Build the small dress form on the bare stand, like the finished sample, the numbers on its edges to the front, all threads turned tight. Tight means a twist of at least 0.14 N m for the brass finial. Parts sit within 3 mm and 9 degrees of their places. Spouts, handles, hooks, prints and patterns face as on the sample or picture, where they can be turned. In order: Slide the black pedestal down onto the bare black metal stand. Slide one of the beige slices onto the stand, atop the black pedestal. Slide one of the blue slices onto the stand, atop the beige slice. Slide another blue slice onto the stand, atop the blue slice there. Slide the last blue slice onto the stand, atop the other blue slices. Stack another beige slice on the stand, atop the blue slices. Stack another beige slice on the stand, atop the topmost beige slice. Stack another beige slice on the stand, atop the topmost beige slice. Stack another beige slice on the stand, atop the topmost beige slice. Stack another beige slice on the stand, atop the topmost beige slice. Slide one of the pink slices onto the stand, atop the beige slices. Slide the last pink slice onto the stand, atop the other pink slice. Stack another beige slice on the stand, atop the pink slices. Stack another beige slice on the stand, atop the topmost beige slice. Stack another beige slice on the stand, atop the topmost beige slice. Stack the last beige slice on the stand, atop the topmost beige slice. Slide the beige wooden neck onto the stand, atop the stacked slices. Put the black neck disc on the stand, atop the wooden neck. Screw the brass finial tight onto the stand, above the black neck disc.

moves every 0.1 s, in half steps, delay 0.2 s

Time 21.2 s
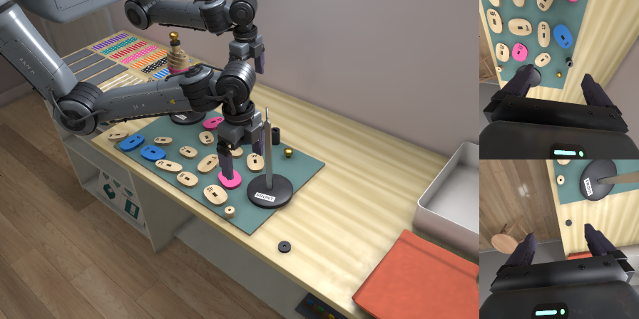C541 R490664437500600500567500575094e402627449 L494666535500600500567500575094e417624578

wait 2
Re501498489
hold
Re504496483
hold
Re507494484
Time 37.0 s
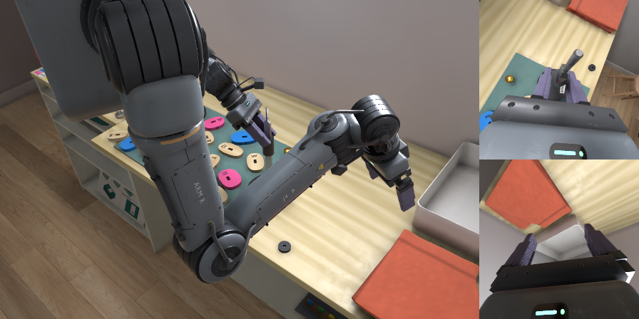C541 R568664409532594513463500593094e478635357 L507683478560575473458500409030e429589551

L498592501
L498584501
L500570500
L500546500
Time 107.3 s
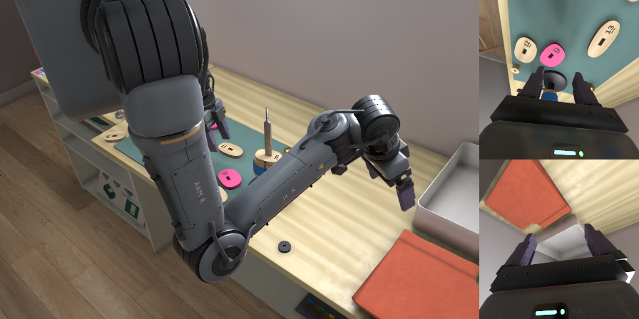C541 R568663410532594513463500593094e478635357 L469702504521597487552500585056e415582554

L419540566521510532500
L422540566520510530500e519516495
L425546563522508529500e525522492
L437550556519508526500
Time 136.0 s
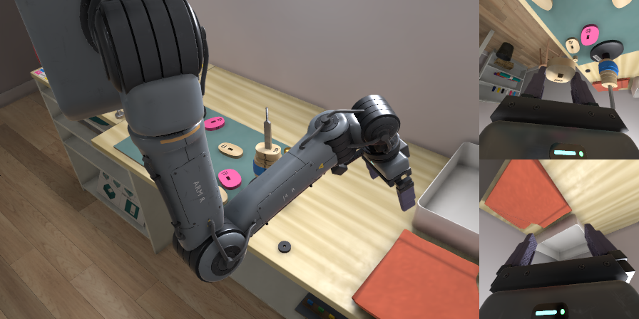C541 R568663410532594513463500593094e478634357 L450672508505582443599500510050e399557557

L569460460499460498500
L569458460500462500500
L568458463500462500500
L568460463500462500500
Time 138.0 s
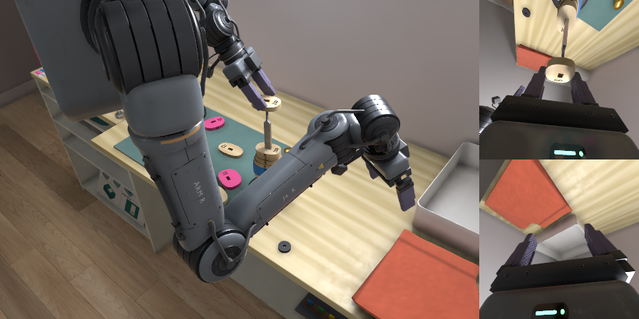C541 R568663410532594513463500593094e478635357 L507649478552582476542500591050e428574558

L500534500
L500544500
L499554498
L499548498
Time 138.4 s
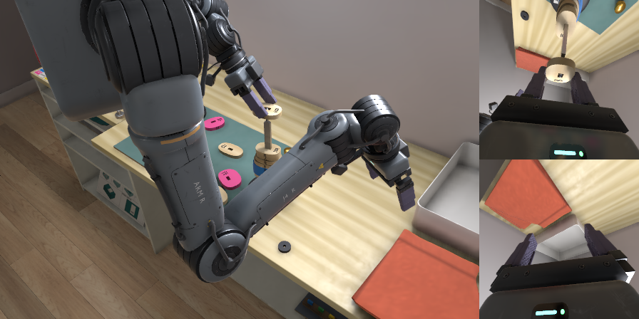C541 R568663410532594513463500593094e478635357 L507656477552582476542500591050e428577557

L498540501
L500554500
L500574500
L500576500e513532484
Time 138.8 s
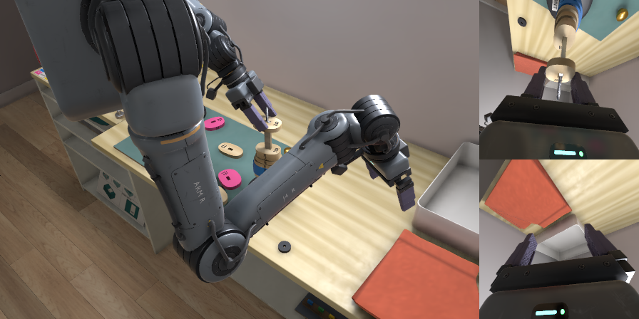C541 R568663410532594513463500593094e478635357 L507667478552582476542500591050e428582555

L500568500
L500548500
L500528500
L500512500
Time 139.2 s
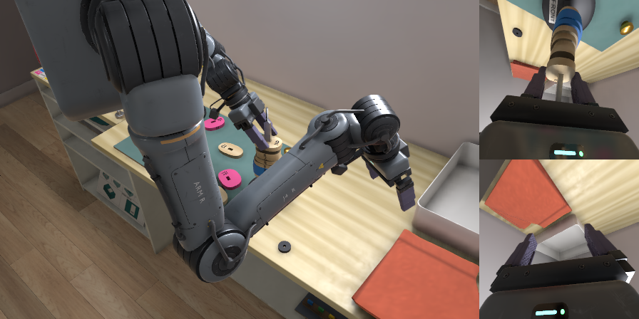C541 R568663410532594513463500593094e478635357 L507681477552582476542500591050e430589551

hold
hold
L500502500501500502510
L500502500501500502508
hold
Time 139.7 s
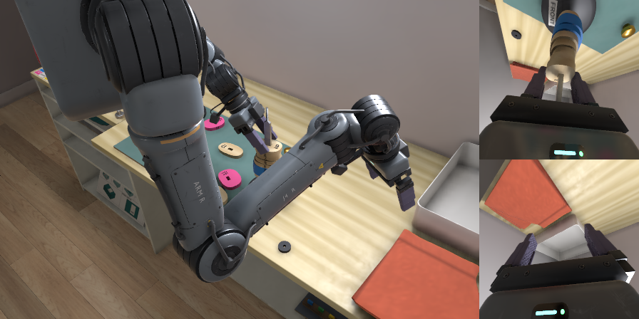C541 R568663410532594513463500593094e478635357 L507684477552582475542500591050e430591550

hold
hold
hold
L497498503
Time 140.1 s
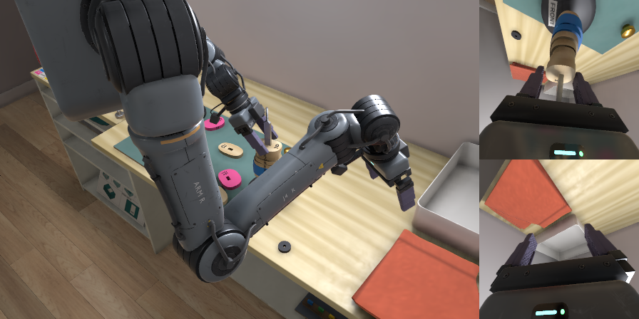C541 R568663409532594513463500593094e478635357 L507685477552582476542500591058e431591550

L485492507
L469486516
L449480530500498500500
L437480546500494500500
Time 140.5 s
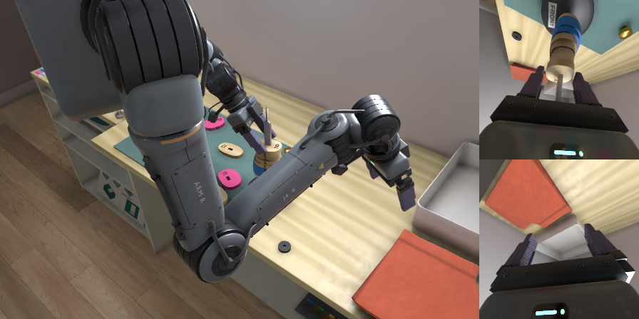C541 R568663409532594513463500593094e478635357 L505684478552582476542500591058e430590551

L440500566500484500500
L453524584500476500503
L461538593500472500500
L462542598500472500505
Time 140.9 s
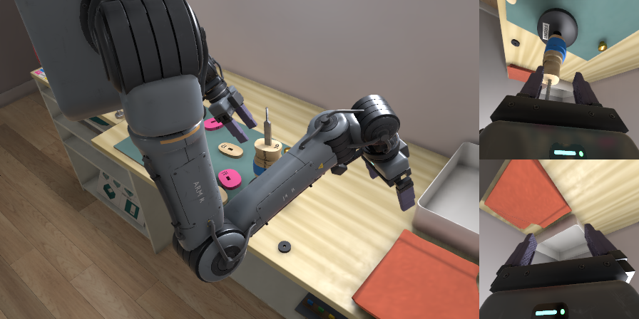C541 R568663410532594513463500593094e478635357 L493681488553582479537500593058e417582554

L463542599502472499500e479484502
L463542599502470499500
L463542599500470500500
L461542596500470500503
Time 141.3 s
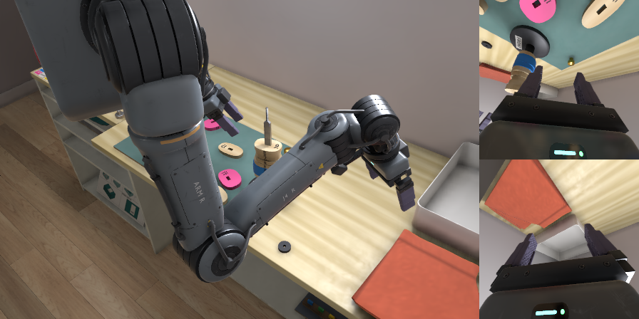C541 R568663410532594513463500593094e478635357 L484691512557582493514500599063e410578555

L461542596500470500500
L459542597500470500500
L460542599500470500500
L462542598500472500504
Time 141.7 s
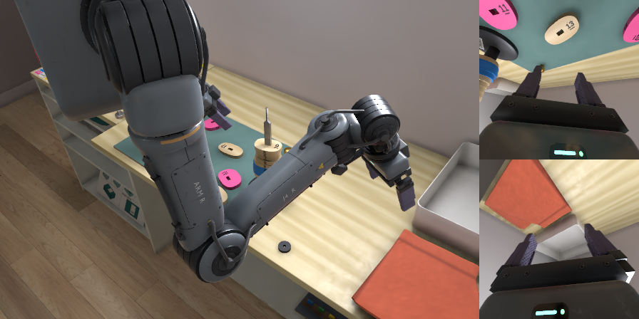C541 R568663409532594513463500593094e478635357 L475701533557582505491500600066e407577554

L461542596500472500500e506518495
L461544593501470502500e510522494
L466548587503474500500e511532488
L470554570500478500500e516542484
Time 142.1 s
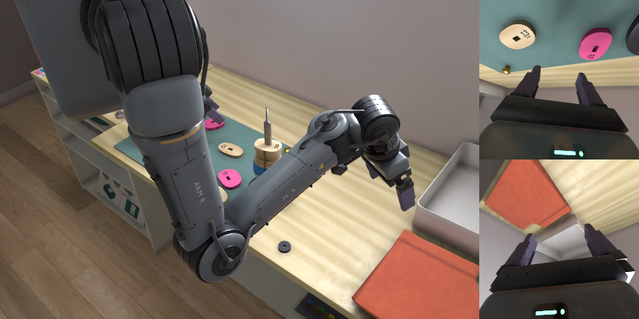C541 R568663410532594513463500593094e478635357 L466710555554582517469500595070e406580553

L479550544500486500500e514542483
L491540518501494502500
L498522504501498502500
L501506502
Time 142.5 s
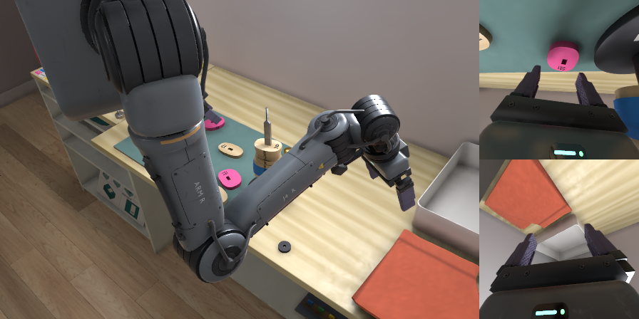C541 R568663410532594513463500593094e478635357 L461721568552582525456500590070e409589550

hold
hold
L499510498
L499522498500502500500
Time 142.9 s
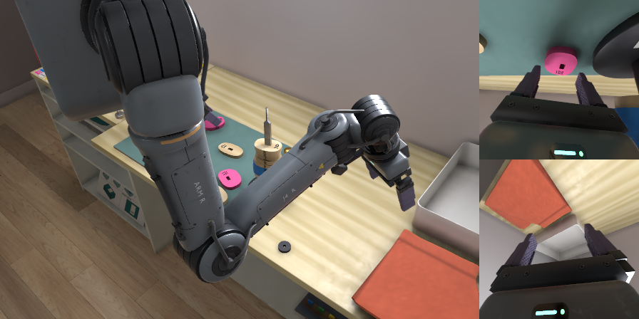C541 R568663410532594513463500593094e478635357 L461723568551582525456500590070e410591549

L500524497
L502520499
L501512502
L500504500
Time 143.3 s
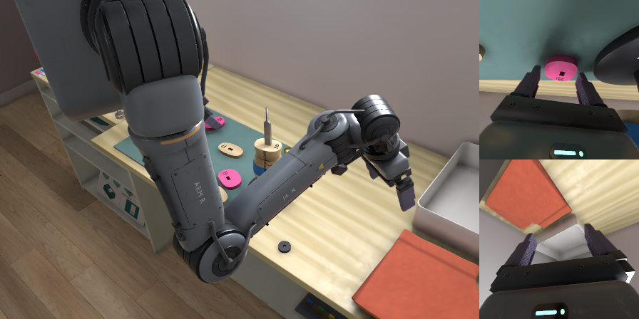C541 R568663409532594513463500593094e478635357 L461727568552582525457500590070e411595547

hold
L498498501500500500460
L500500500500500500460
L500500500500500500460
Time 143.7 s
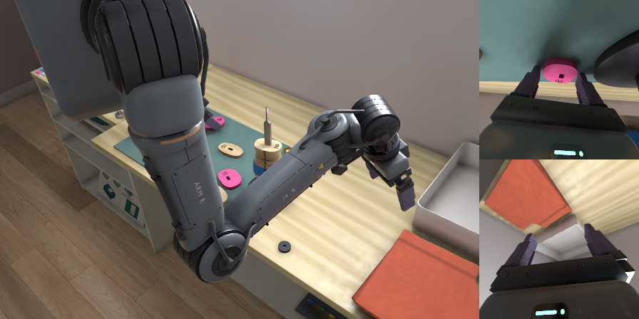C541 R568663410532594513463500593094e478635357 L461728568552582525457500590070e412596546

hold
L500500500500500500460
L500500500500500500490
L500498500500500500490
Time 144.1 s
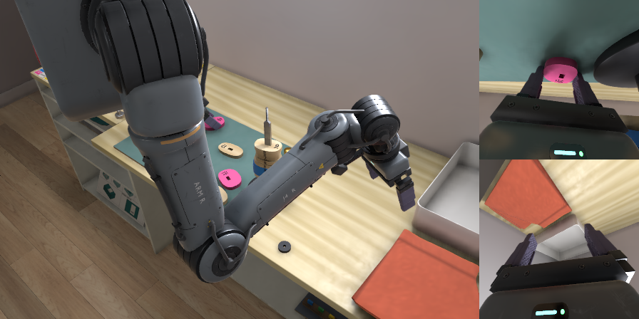C541 R568663410532594513463500593094e478635357 L461728568552582525457500590057e412596546

L500484500500500500490
L503466497500502500500
L511442483500506500500
L520424462500512500500
L528422443500518500500
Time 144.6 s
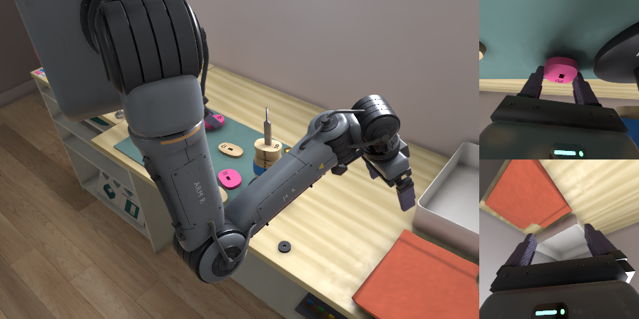C541 R568663409532594513463500593094e478635357 L461724567552582525457500590057e410593548

L536426431499522498500
L539430425499522498500
L539430425500522500500
L537430427500524500500
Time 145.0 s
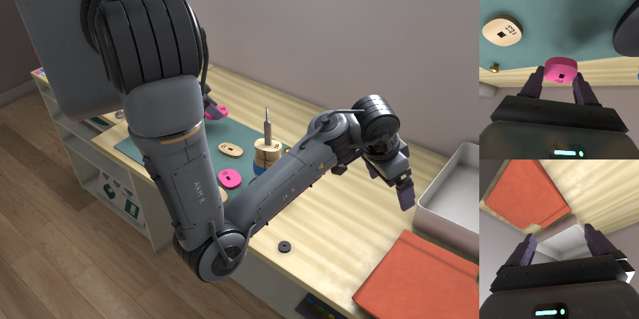C541 R568663410532594513463500593094e478635357 L467707556554582518468500595057e405579554

L537430427499524498500
L537432427499522498500
L539432425500522500500
L539430425500524500500
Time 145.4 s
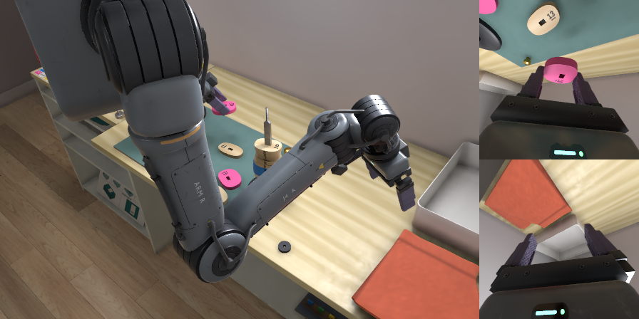C541 R568663410532594513463500593094e478635357 L475692540557582509485500599057e402570556

L537430427500524500500
L536430425498522501500
L536430425498522501500
L536430425500524500500
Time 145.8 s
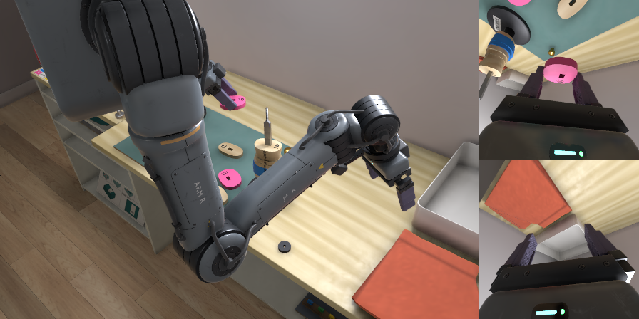C541 R568663410532594513463500593094e478635357 L482678525557582500500499600057e401564556

L536430425499524498500
L539430425499522498500
L537432427500522500500e538508507
L538444424500522500500
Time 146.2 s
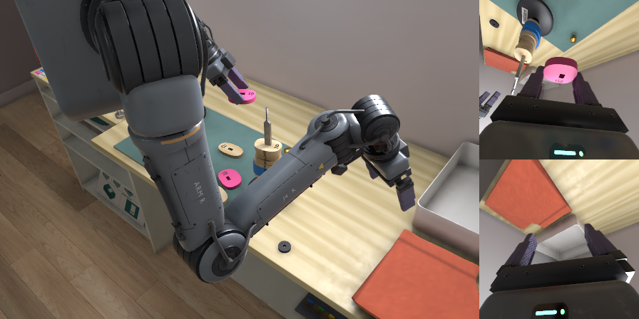C541 R568663410532594513463500593094e478635357 L491661507556582489520500598057e402563557

L539458422500520500500
L536480422498516501500
L536496431498512501500
L527506446500508500500
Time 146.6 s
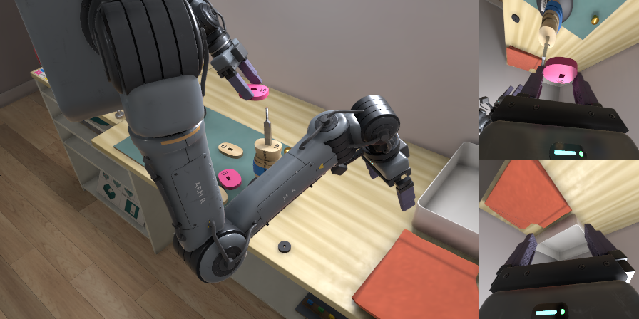C541 R568663410532594513463500593094e478635357 L500649490554582480536500593057e413567559

L519506460
L509504479500502500500
hold
hold
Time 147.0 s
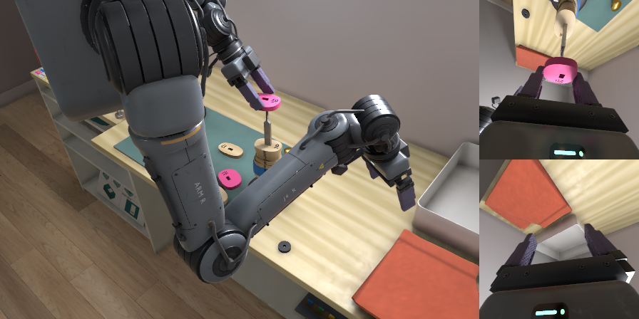C541 R568663409532594512463500593094e478635357 L506649478552582476542500591057e427576557

hold
L500510500
L500520500
L500526500
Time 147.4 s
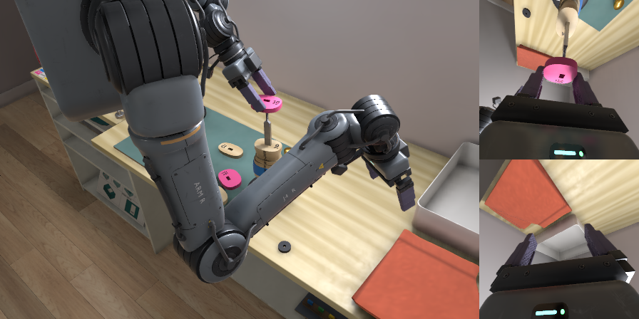C541 R568663410532594513463500593094e478635357 L506649477552582476542500591057e428576557

L500530500
L500542500
L500552500e501518492
L500548500
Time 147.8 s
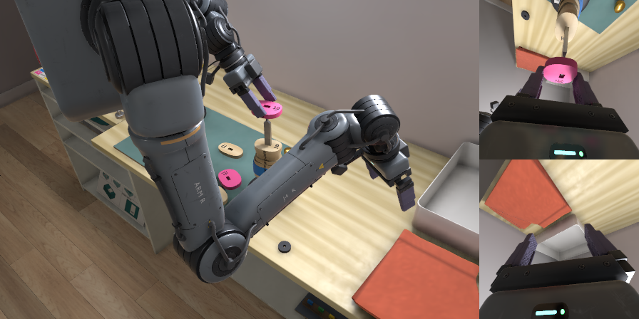C541 R568663410532594513463500593094e478635357 L506653477552582476542500591057e427579556

L500538500
L497548500
L500562500
L500566500
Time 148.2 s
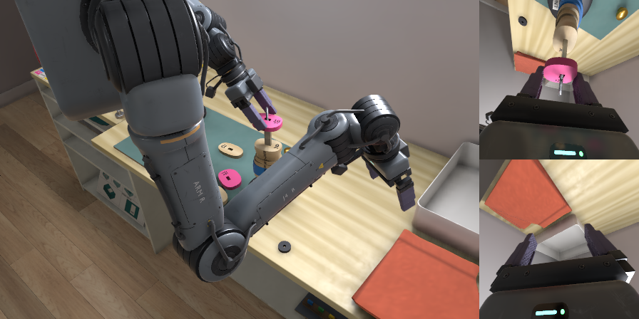C541 R568663410532594513463500593094e478634357 L506664477552582476542500591057e427583554

L500560500
L500544500
L500524500
L500510500
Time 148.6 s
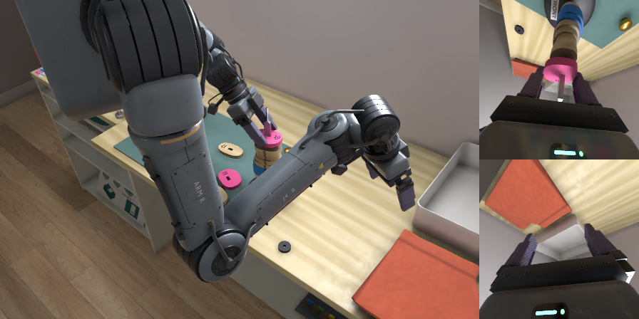C541 R568663409532594513463500593094e478634357 L506678477552582476542500591057e428589551

hold
hold
L500502500500500500510
L500502500500500500508
hold
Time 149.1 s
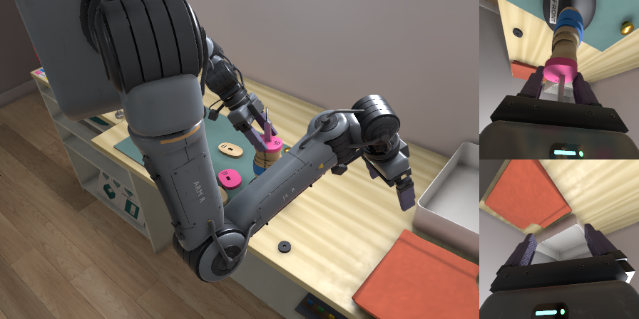C541 R568663410532594513463500593094e478634357 L506681477552582476542500591057e428591550

hold
hold
hold
L497498503
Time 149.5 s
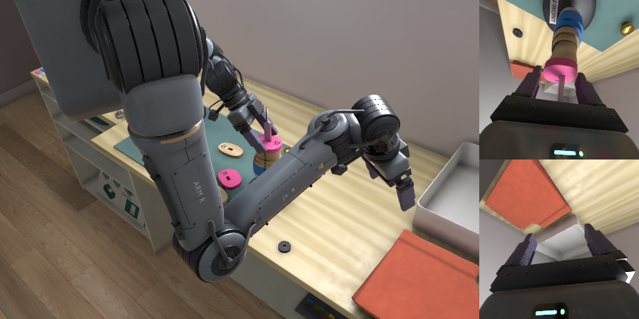C541 R568663410532594513463500593094e478635357 L506682477552582476542500591067e428591550

L487492506
L472486513
L453482524500502500500
L441484529500506500503e454454520
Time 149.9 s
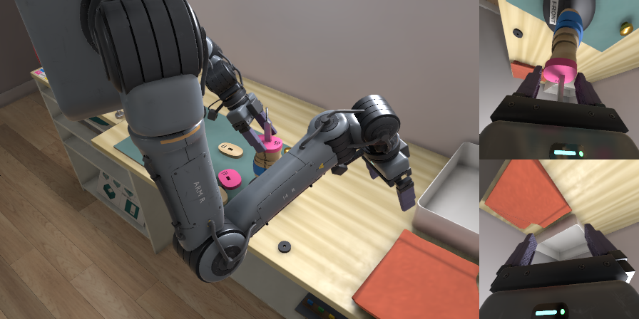C541 R568663409532594513463500593094e478634357 L505681477552582476542500591065e427590551

L444512526500516500500
L456544522500526500504
L463564518498532501500
L464574520500536500500
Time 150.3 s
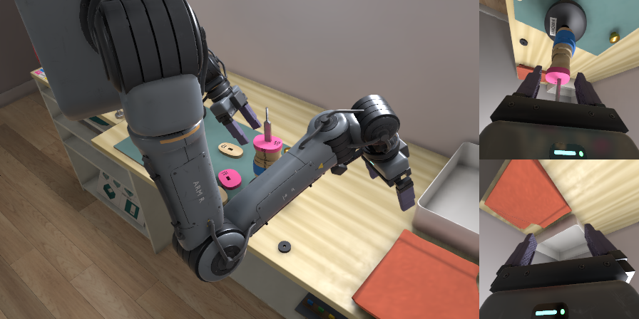C541 R568663410532594513463500593094e478634357 L494679483551582473547500588068e418582554

L464578520500536500500
L463578518500536500505
L464578520500538500500
L464578520501536502500
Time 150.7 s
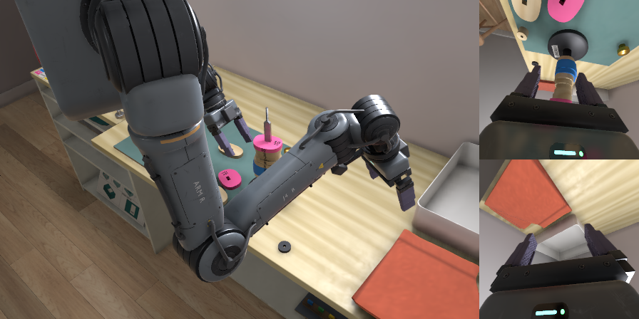C541 R568663410532594513463500593094e478634357 L486695487542582461569500573069e418585553

L469580519501532502500e535534483
L475578513500526500500e537538479
L486562509500516500500e529534478
L493544504
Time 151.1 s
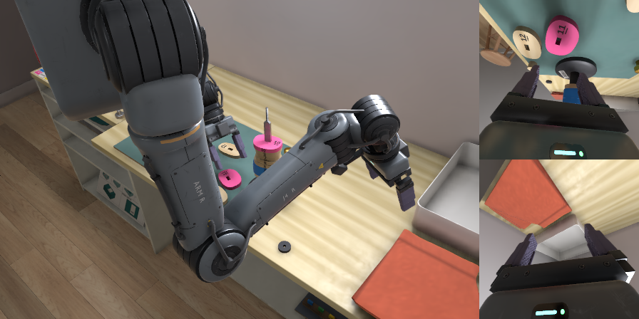C541 R568663410532594513463500593094e478635357 L478713491530582451586500552074e424592550

L497522503
L498508501
hold
hold
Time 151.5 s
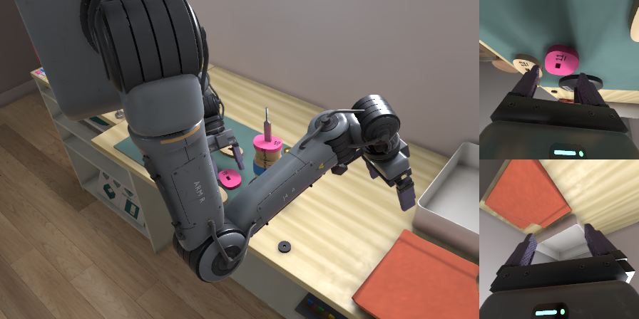C541 R568663409532594513463500593094e478634357 L476723492526582449589500545074e429598546

L502504499500502500500
L503508500
L503506500
hold
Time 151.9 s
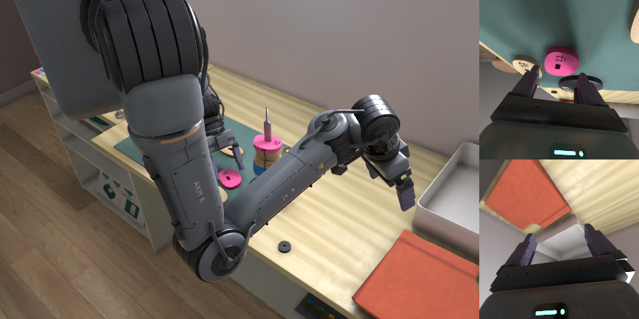C541 R568663410532594513463500593094e478634357 L476723492526582449589500545074e429598546

L500508500
L500516500
L500518500
L500514500
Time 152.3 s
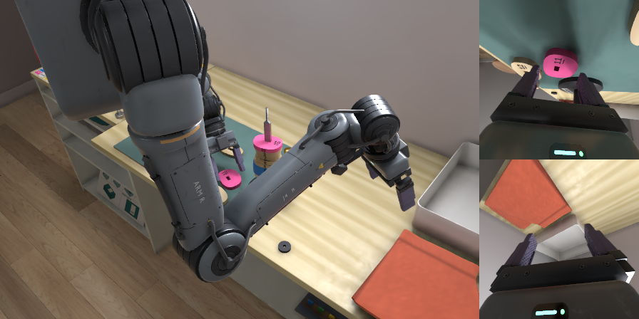C541 R568663410532594513463500593094e478634357 L476725493526582449589500545074e430599545

hold
L500502500
L500500500500500500460
L500500500500500500460
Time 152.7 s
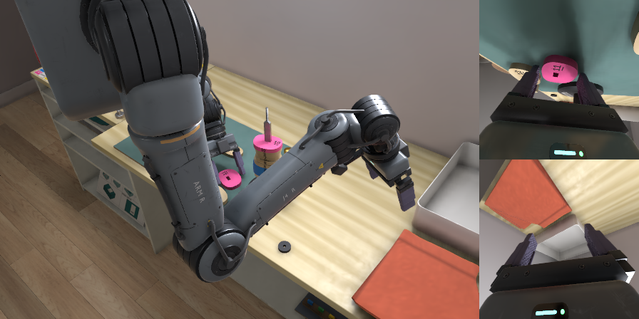C541 R568663410532594513463500593094e478634357 L477728492526582449589500545074e430601544

L500500500500500500460
hold
L500500500500500500460
L500500500500500500490
L500498500500500500490
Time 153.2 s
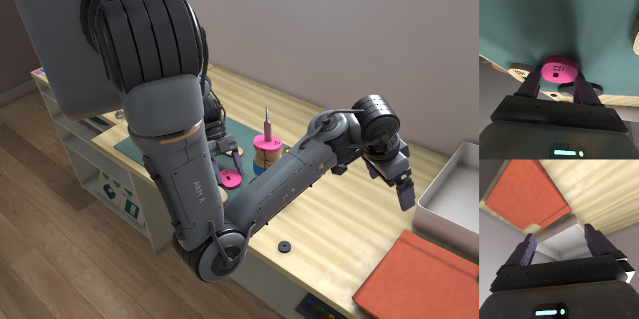C541 R568663410532594513463500593094e478634357 L477728492526582449589500545062e430601544

L500480500500500500490
L500460500500504500500
L503444497500514500500
L506436492500526500500
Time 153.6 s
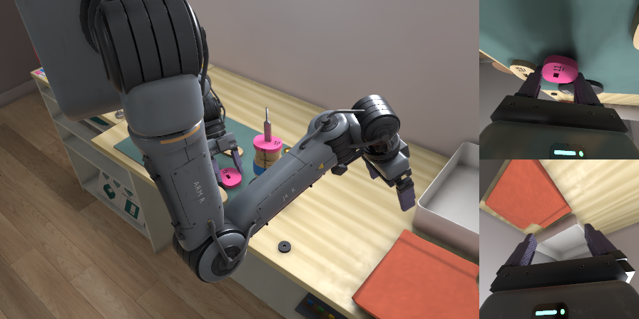C541 R568663409532594513463500593094e478634357 L476725492526582449590500544062e430600545

L505440490500534500500
L505450490500538500500
L507456489498540501500e540472511
L508458491498540501500e545474507
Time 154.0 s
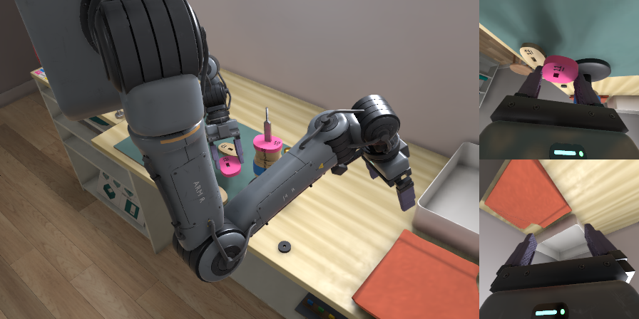C541 R568663410532594513463500593094e478634357 L477712491515582445597499525062e431591550

L506458492500538500500
L504460492501538502500
L505458490501538502500
L508458491498538501500
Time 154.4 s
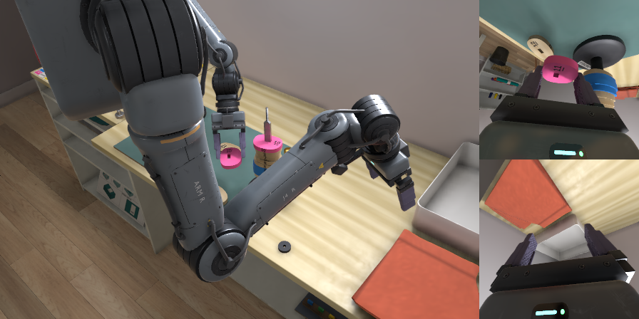C541 R568663410532594513463500593094e478634357 L479703489498582443600500496062e439586552

L506458495498538501500
L505458493500540500500
L506458492500540500500
L508458494500538500500
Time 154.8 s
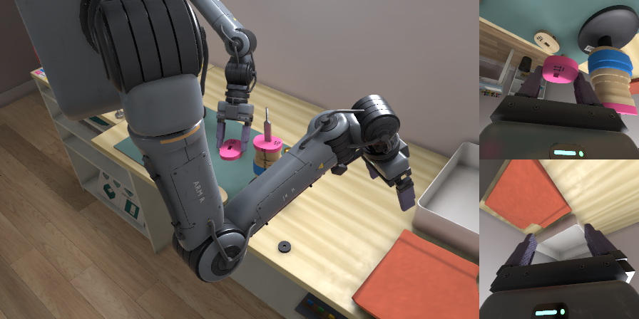C541 R568663410532594513463500593094e478634357 L480693488481582446594500467062e448581551

L507458496500538500500e553472489
L506458495500538500500
L508458494498538501500
L506458495500538503500
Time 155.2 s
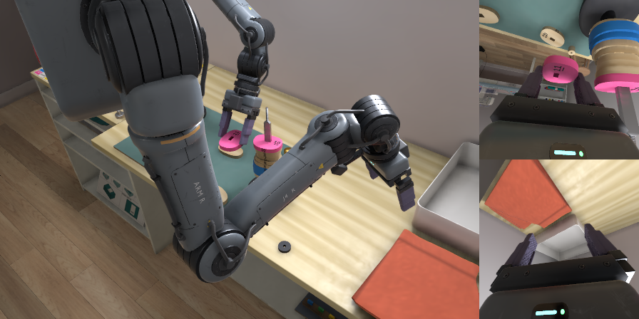C541 R568664410532594513463500593094e478635357 L481684486467582454581500441062e458576550

L507458496501538502500
L507458496500540500500
L507458496500540500500
L509458495500538500500
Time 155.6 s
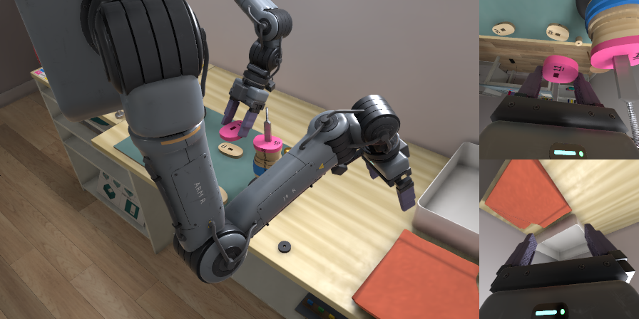C541 R568663410532594513463500593094e478635357 L483674485454582466560500420062e469570546

L510458497500538500500
L510458497500538500500
L510458497501538502500e549458462
L510458497501538502500e553446455
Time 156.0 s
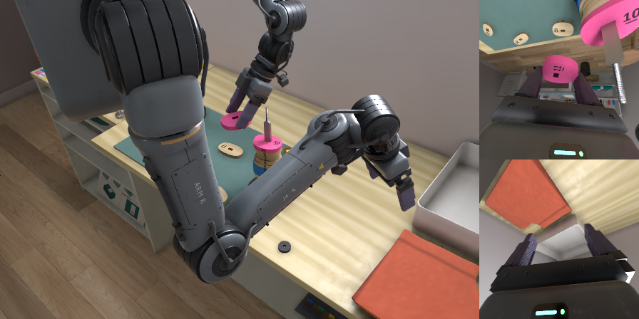C541 R568663410532594513463500593094e478635357 L485665485446582481534500406062e479564540

L510458497500538500500e548446457
L510458497498538501500e541446455
L513460497498538501500e538446452
L519464495500536500500e536450446
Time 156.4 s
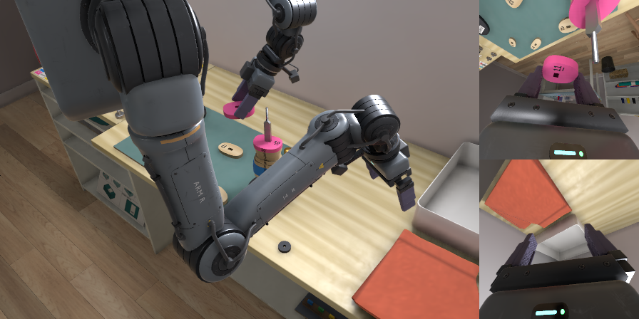C541 R568663410532594513463500593094e478634357 L487656484443582497505500400062e489554531

L524470491500534500500e535454442
L532478489500532500500e536458428
L545490483500530500500
L553498479500528500500
